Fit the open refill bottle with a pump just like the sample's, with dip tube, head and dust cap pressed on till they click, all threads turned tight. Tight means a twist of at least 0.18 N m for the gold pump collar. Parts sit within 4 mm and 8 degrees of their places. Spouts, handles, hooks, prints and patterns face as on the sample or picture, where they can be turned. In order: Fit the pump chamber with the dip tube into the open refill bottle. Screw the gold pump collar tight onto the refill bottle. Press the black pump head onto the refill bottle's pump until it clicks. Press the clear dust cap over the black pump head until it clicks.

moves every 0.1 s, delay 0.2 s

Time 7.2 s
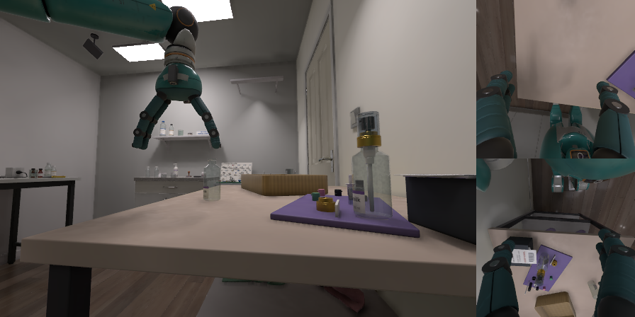C497 R528459276500600499400500502126t500425646i512574647m488574647e592437292 L466488346499600500600501498126t500575645i512426647m488426647e408441301 E501496

hold
B502503499
B506509498
B512517496
B516524494
B519528492
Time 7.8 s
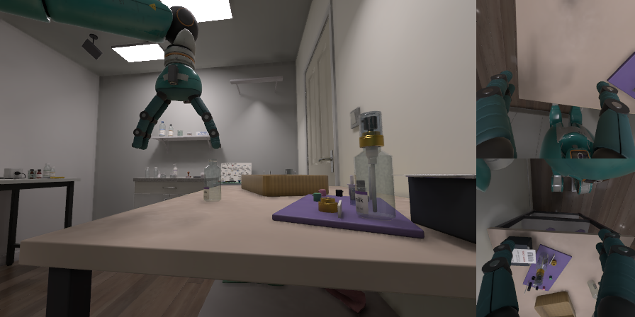C496 R528459276500600500400500502126t500425646i512574647m488574647e592437292 L466488346499600500600501498126t500575645i512426647m488426647e408441300 E501496

B520529492
B518526493
B514521495
B508513497
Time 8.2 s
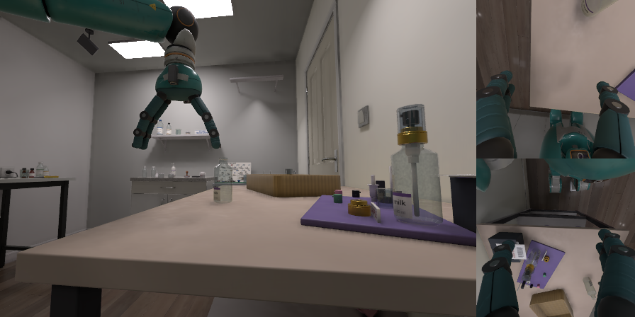C497 R528459276500600499400500502126t500425646i512574647m488574647e593437291 L466488346499600500600501498126t500575645i512426647m488426647e410441300 E501496

hold
B500500500
B500500500
B501501499
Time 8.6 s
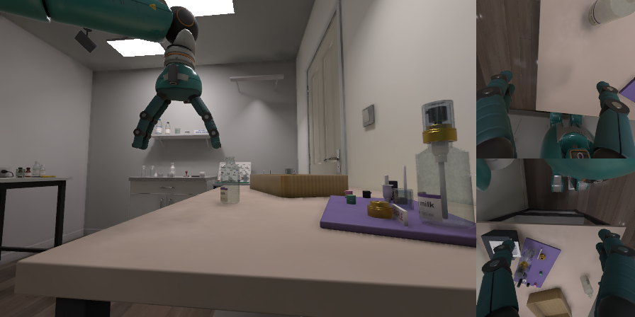C497 R528459277501600499400501502126t500425646i512574647m488574647e592437292 L466488346499600500600501498126t500575645i512426647m488426647e408441301 E501496

B502503499
B503504499
B504505499
B504505499
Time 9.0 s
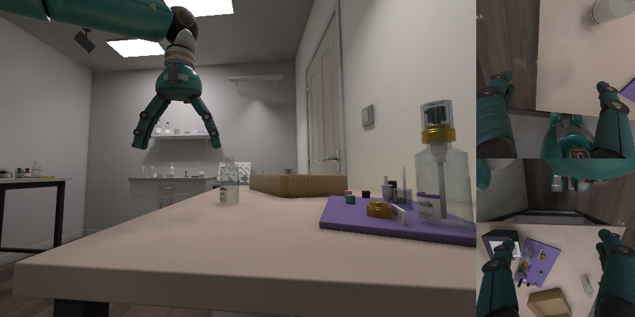C497 R528459276500600499400500502126t500425646i512574647m488574647e592437292 L466488346499600500600501498126t500575645i512426647m488426647e408441301 E501496

B504506499
B504506498
B504507498
B505507498
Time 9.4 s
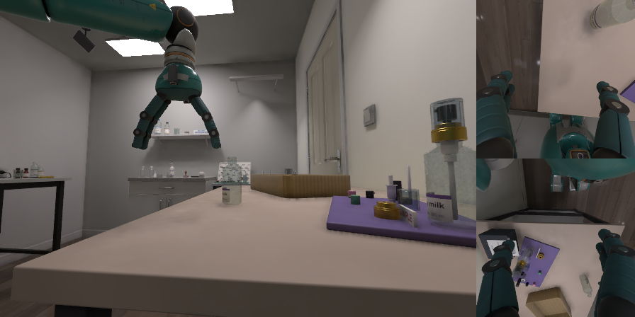C497 R528459276500600499400500502126t500425646i512574647m488574647e592437292 L466488346499600500600501498126t500575645i512426647m488426647e408441301 E501496

B505508498
B505508498
B506508498
B506509498
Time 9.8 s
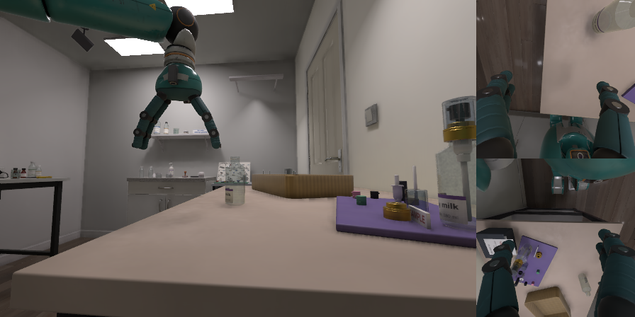C497 R528459277500600499400500502126t500425646i512574647m488574647e592437292 L466488346499600500600501498126t500575645i512426647m488426647e409441300 E501496

B506509498
B506509498
B506509497
B506509497
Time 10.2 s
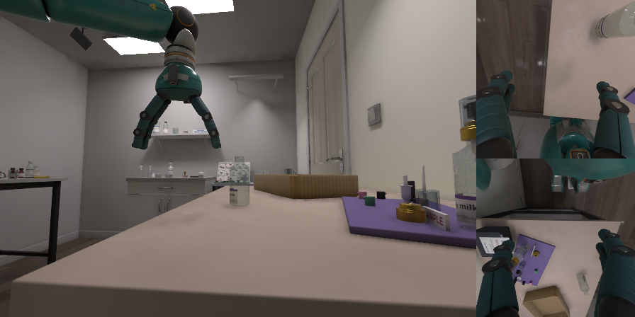C497 R528459276500600499400500502126t500425646i512574647m488574647e592437292 L466488346499600500600501498126t500575645i512426647m488426647e409441300 E501496

B506509498
B506509498
B506508498
B505508498
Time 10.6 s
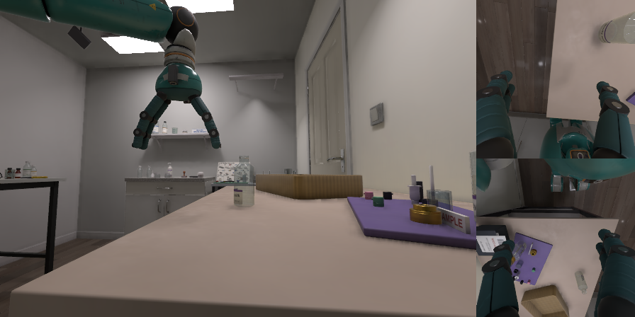C497 R528459276500600499400500502126t500425646i512574647m488574647e592437292 L466488346499600500600501498126t500575645i512426647m488426647e409441300 E501496

B505508498
B505507498
B505507498
B504506498
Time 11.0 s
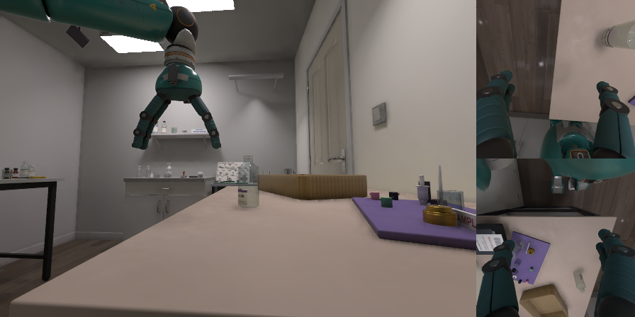C496 R528459276500600499400500502126t500425646i512574647m488574647e592437292 L466488346499600500600501498126t500575645i512426647m488426647e409441301 E501496

B504506498
B504505499
B503505499
B502504499
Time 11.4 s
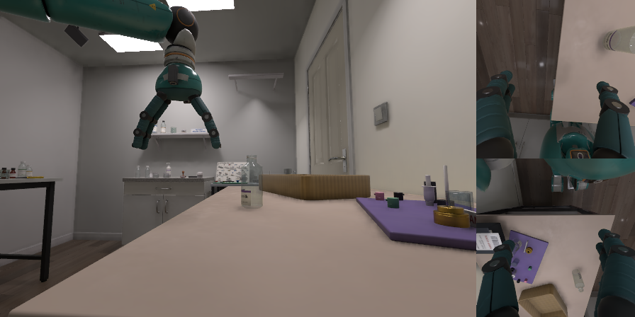C496 R528459276500600499400500502126t500425646i512574647m488574647e592437292 L466488346499600500600501498126t500575645i512426647m488426647e408441301 E501496

B502503499
B502502500
hold
B500501500
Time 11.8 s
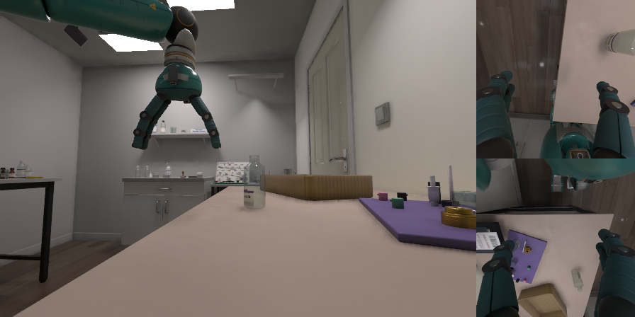C496 R528459276500600499400500502126t500425646i512574647m488574647e592437292 L466488346499600500600501498126t500575645i512426647m488426647e408441301 E501496

hold
hold
hold
hold
